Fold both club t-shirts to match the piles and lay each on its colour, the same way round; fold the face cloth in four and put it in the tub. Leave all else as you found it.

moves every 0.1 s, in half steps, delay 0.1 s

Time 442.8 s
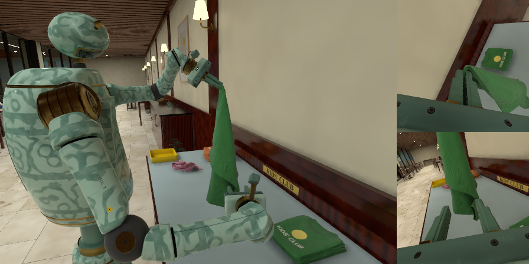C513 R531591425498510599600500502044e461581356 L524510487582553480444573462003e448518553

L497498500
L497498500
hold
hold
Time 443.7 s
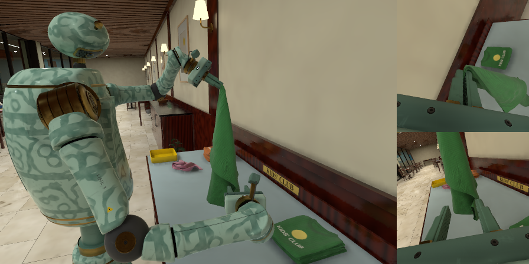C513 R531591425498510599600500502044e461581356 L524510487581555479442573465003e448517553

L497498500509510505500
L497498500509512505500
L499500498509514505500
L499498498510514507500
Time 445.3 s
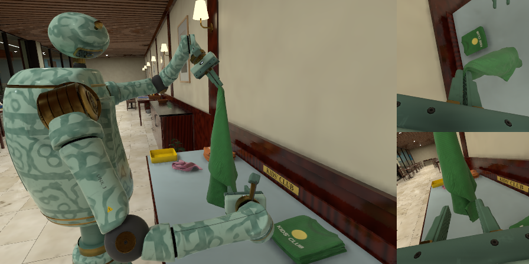C513 R531591425498510599600500502044e461581356 L523510487555579473424561523003e452507547

L497498500517520509500
L497498500517522509500
L497498500517522509500
L497498500515524509500
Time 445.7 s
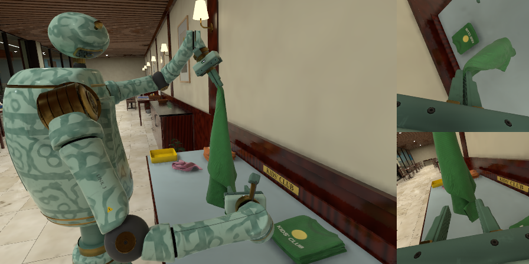C513 R531591425498510599600500502044e461582356 L523510487546586476425552542003e455503543

L497500500512526506500
L497500500511526504500
L497500500510528503500
L497498500510528503500
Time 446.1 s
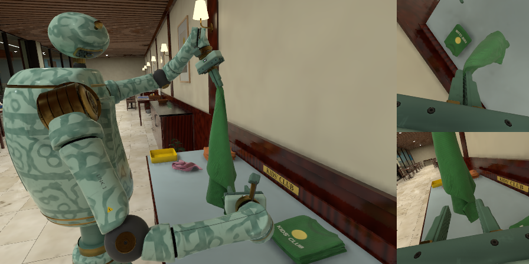C513 R531591425498510599600500502044e461582356 L523510487537590477432543560003e457501540

L497500500511528504500
L497498500511528504500
L498500497510528503500
L497498500510528503500
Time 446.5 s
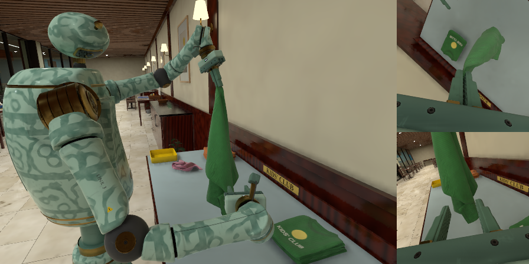C513 R531591425498510599600500502044e461581356 L522510487529593477446536576003e458500537

L497498500511526501500
L497498500510526503500
L497500500510526503500
L497500500511526504500
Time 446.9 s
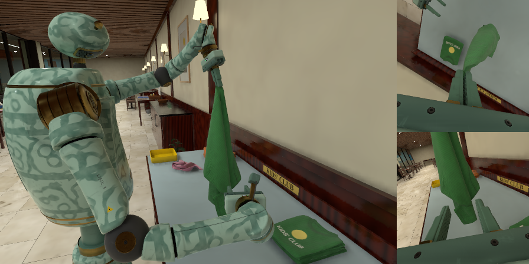C513 R531591425498510599600500502044e461581356 L522510487523595478461529588003e460498534

L499500498510526503500
L499500498510524503500
L497500500510524503500
L497498500508524504500
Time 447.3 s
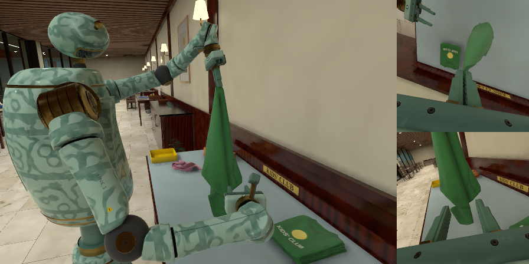C513 R531591425498510599600500502044e461581356 L522510487517597481478522595003e461497530

L498498501507522502500
L498498501508520501500e500484490
L497500500508520501500
L497498500507520502500e497480490
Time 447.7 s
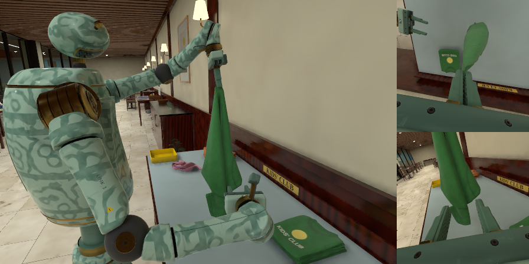C513 R531591425498510599600500502044e461582356 L522511487512598485494516599003e462494527

L497498500507518502500
L499498498507516502500
L499500498507516502500
L498500501505516504500
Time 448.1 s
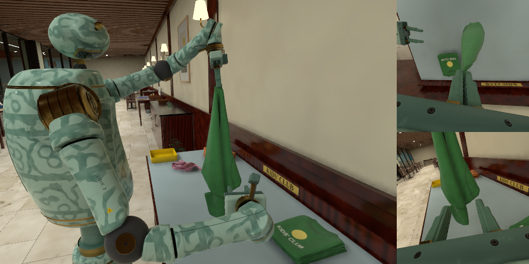C513 R531591425498510599600500502044e461582356 L522510487509599489508511599003e462491525

L498498501504516502500e500488493
L498498501506514501500
L497498500506512501500
L499500498504510502500e497488492
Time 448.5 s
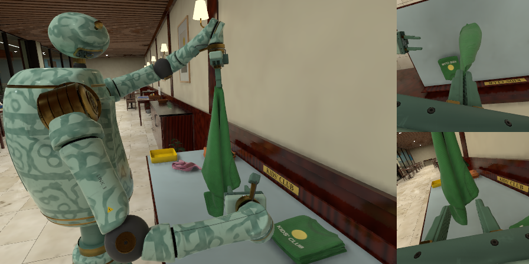C513 R531591425498510599600500502044e461581356 L522510487506599492518507598003e462490523

hold
L498498501500502500500
hold
hold
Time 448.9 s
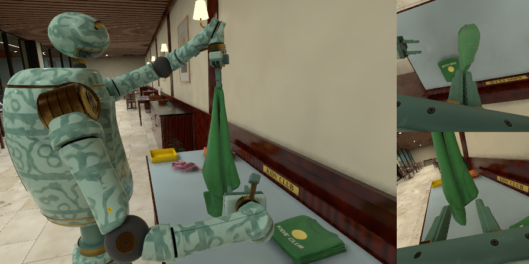C513 R531591425498510599600500502044e461582356 L522511487505600493523505597003e462488522

hold
hold
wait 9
R500498503 L499498498500506500500
R502496506 L499498498502510499500
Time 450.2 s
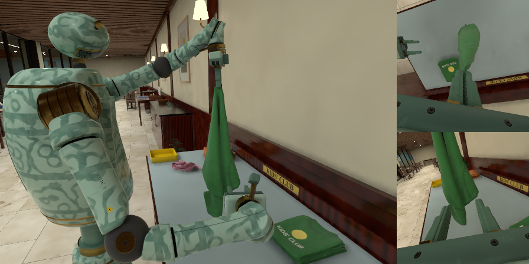C513 R531591425498510599600500502044e461582356 L522511487505600493523505597003e462488522

R505494509503500500500 L500500500502514499500
R505494509 L498500501500516500500
R506496511 L498498501499520498500e498498504
R507494512502498499500 L499498498500522497500
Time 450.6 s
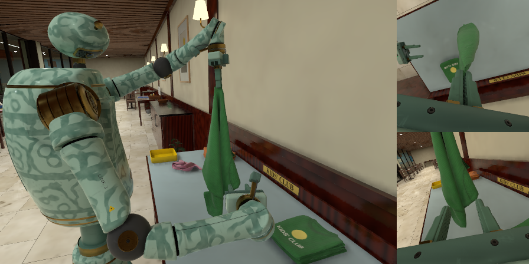C513 R532590427498509600600500502044e462582357 L522511487505600493532505595003e462489522

R508492514 L499498498502522499500
R508492514503498500500 L499500498502524499500e499498498
R508494514 L500500500499526498500
R507492515503500500500 L498498501500526497500
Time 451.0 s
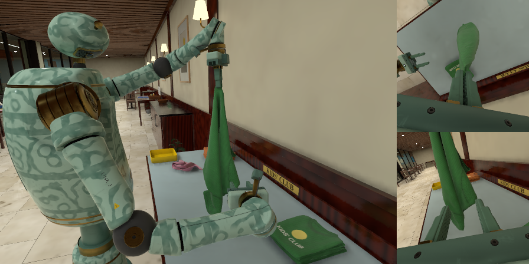C513 R533589430496508600600500504044e465581360 L522511486505600493548504588003e462488522

R508492517503500500500 L498498501502528499500
R509492515503498500500 L497498500502528499500e499496498
R511492517 L499500498502530499500
R511492517502498499500 L500498500500530497500
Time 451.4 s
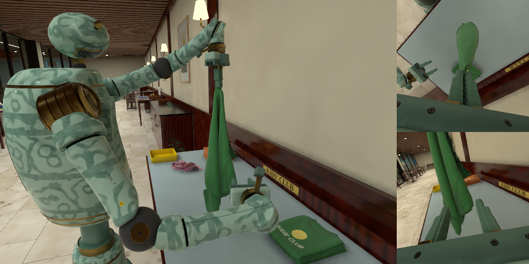C513 R535587433495506600600500505044e468580362 L522511487504600492564503576003e462489522

R511492517504500499500 L498498501499528498500
R508492517 L498500501502528499500
R508492517503498500500 L499500498502528499500
R509490515 L499498498502528499500
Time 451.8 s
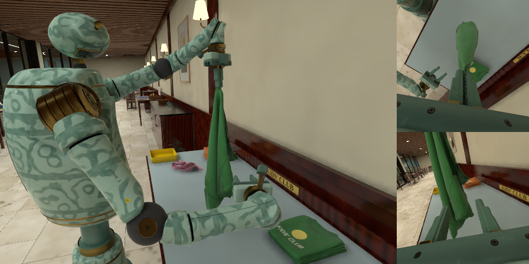C513 R538586437495503600600500505044e470580366 L522511487504600492579502561003e462490521

R508492514 L499498498502526499500
R508492514503500500500 L497500500500524500500
R507494512 L497500500500524500500
R507494512503498500500 L498498501500522497500e498496504
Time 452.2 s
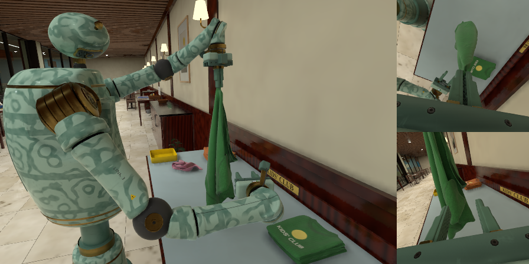C513 R540585440494502600600500506044e473578369 L522511487503600492590501545003e463491520

R507494512 L500498500500520497500
R506494511 L498498501502516499500
R503496508502500499500 L499500498500514500500
R502496506 L499498498500512500500
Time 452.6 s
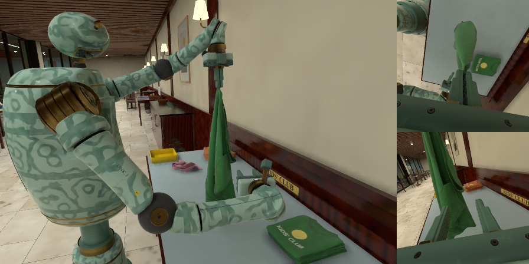C513 R541584443493501600600500507044e475577371 L522511487503600492595500531003e463491520

R501496504 L499498498500508500500
hold
hold
hold
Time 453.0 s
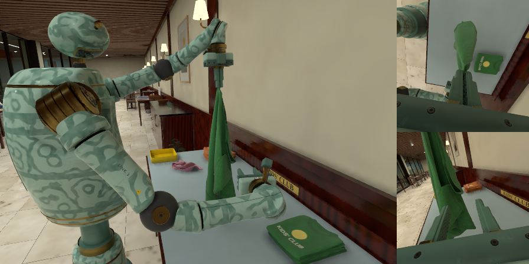C513 R542583444493500600600500507044e476576372 L522511486503600492597500525003e463491520

hold
L498500501
hold
hold
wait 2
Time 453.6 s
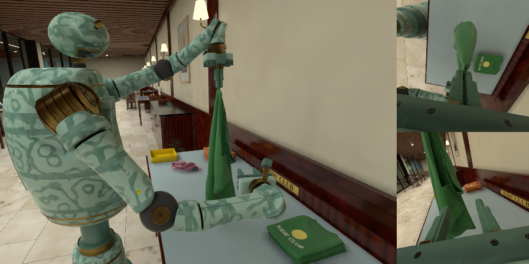C513 R542583444493500600600500507044e476576372 L522511487503600492597500525003e463491520

hold
hold
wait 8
R497500512500500500503
R494500528
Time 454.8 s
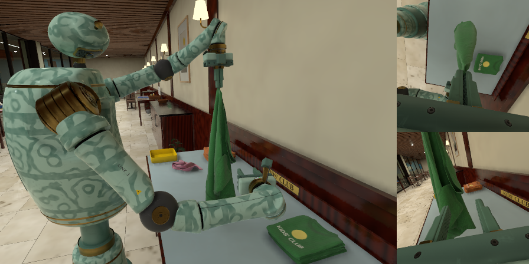C513 R542583444493500600600500507044e476576372 L522511487503600492597500525003e463491520

R489500541
R487500548
R486500554
R486500557
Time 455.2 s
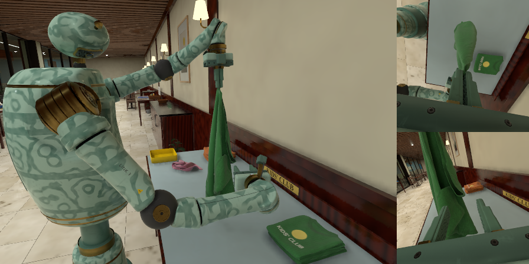C513 R540583453492500600600500508047e475577376 L522511487503600492597500525003e463491520

R487500555
R488500553
R490500543
R491500535
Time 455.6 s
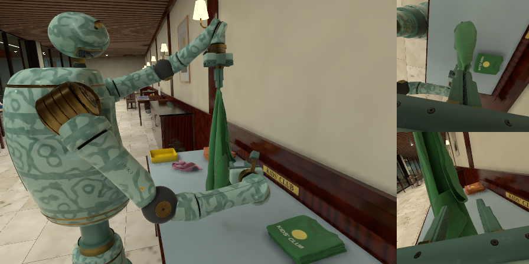C513 R537583464492500600600500508047e474578383 L522511487503600492597500525003e463491520

R495498519
hold
hold
R499500498
hold
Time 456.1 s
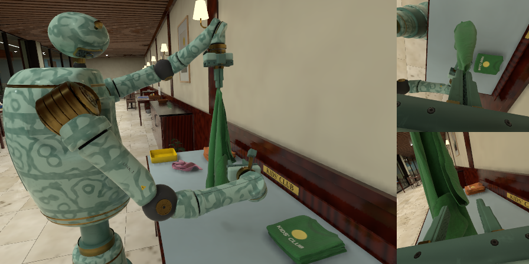C513 R536584468493500600600500507047e474578386 L522511487503600492597500525003e463491520

hold
R498500507502500496500
R497500512501500492500
R497498520500500487500
R497498525501500484500
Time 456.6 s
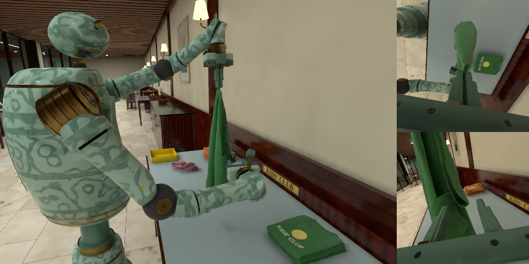C513 R536584469493500600600496507047e474578387 L522511487503600492597500525003e463491520

R496500528501500482500
R496500528503500480500
R496500528501500479500
R496500528500500480500
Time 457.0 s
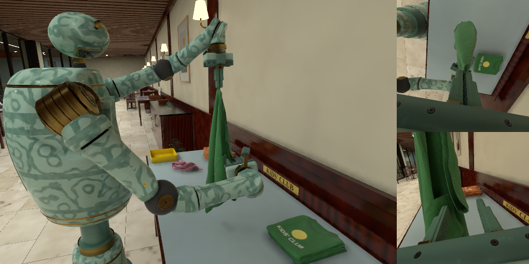C513 R536584475492500600598482508047e474578391 L522511487503600492597500525003e463491520

R496500528501500482500
R497500525502500483500
R497500522502500486500
R498500517500500490500
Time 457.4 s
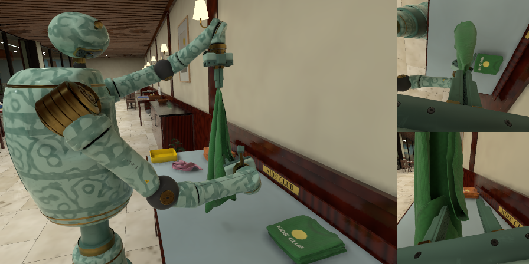C513 R535584481492500600595469507047e474577396 L522511487503600492597500525003e463491520

R497500510500500493500
hold
hold
hold
R503498468 L497498500499498498500
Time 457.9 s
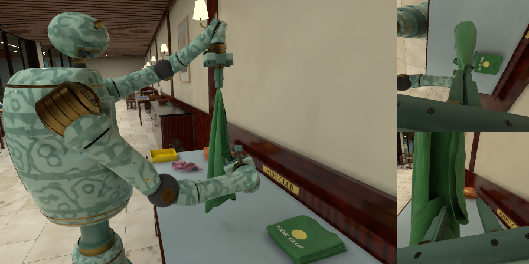C513 R535584483492500600593465508047e474576397 L522511487503600492597500525003e463491520

R505498438 L497498500499494498500
R506500417 L499498498500492500500
R506498417501500502500 L499498498500494500500
R506498420 L499498498499492498500
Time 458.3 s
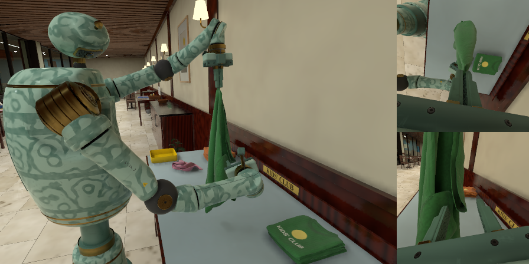C513 R536584472492500600594465507047e473578390 L522511487503600491596499529003e463491521

R504498426 L498498501499490498500
R500500442 L498498501499486498500
R497498460500500500500 L498498501497482500500
R495498471500502500500 L498500501498474501500
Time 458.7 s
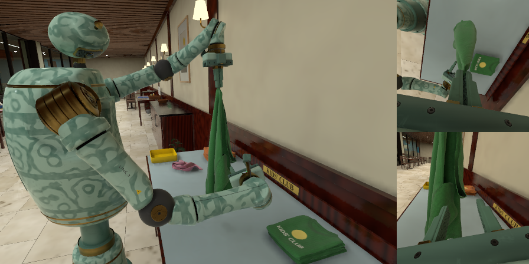C513 R537584457493500600594466507047e472580381 L522511487505599491593499536003e463491522

R493498478500504500500 L498500501497466502500
R491500479500506500500 L498498501497460502500e490482507
R491500479501506502500 L497498502497458502500
R493498480501506502500 L497498502497458502500
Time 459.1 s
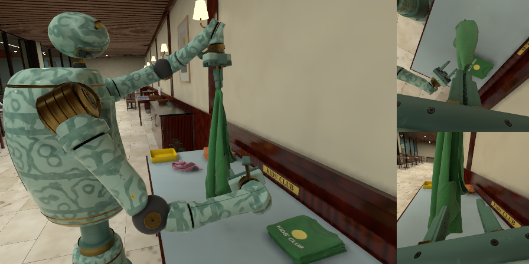C513 R536584451495500600594466504047e469582376 L522511487505599490583501556003e462489523

R492498483502506499500 L498500501497456502500
R493498485500506500500 L498500501497456502500
R492498486500506500500 L498500501495454504500
R490498487500506500500 L498500501494452502500
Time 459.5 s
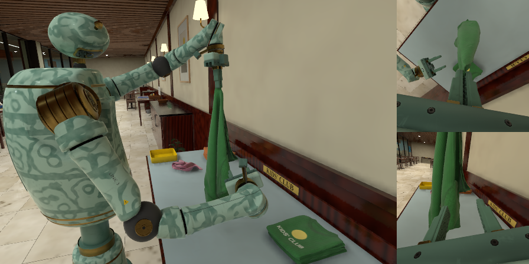C513 R535584448500500600594466500047e465584373 L521511487507599490561504579003e460487525

R490498487500506500500 L498498501496450501500
R491498489500508500500 L497500502497448502500
R490498490500508500500 L498500501495448504500
R488498491502506499500 L500498500495448504500
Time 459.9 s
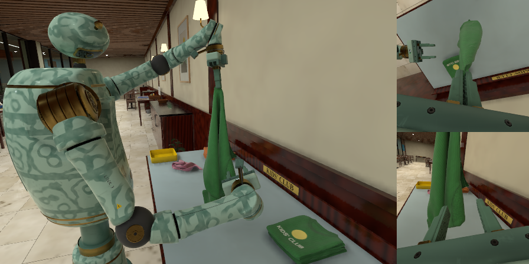C513 R533584445505500600594467495047e460586371 L521511488509599490528508596003e458485527

R487498490500506500500 L500498500495446504500
R487498490500506500500 L497498500495444506500
R487498490501506502500 L497498500495444506500
R485498491501506502500 L500498500495444506500
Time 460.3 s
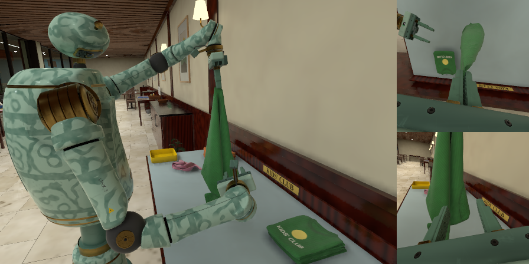C513 R531584443510500599594467491047e455588369 L521511488509599490488511599003e457482527

R485500491500506500500 L500498500494442505500
R485500491500508500500 L497498500494442505500e489478499
R484498492500508500500 L497498500495442506500
R484498492500506500500 L497498500495440506500e498492497
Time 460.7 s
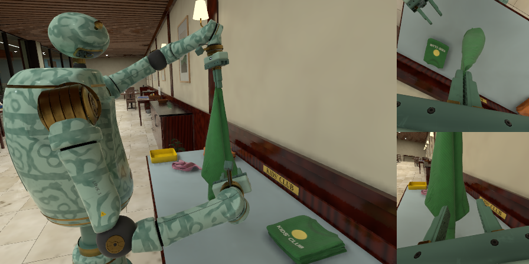C513 R528584441515500599593467486047e450590368 L521512488509599490448514585003e455479527

R487498493500506500500 L500498500494440505500
R488500494500506500500 L500500500492440506500e501502502
R486500495501506502500 L498498501493440508500
R485498494501506502500 L497498500495440506500e503504500
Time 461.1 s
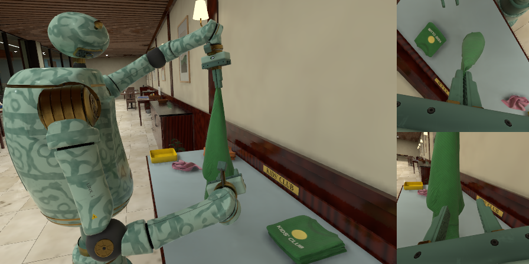C513 R525584439520500598593467481047e445591367 L521511488509599490417513554003e454477526

R485498494500508500500 L499498498495438506500
R485498497502508499500 L499500498493438508500e504506499
R486500498502506499500 L500498500495440506500
R487500500500506500500 L498500501494440505500e500500503
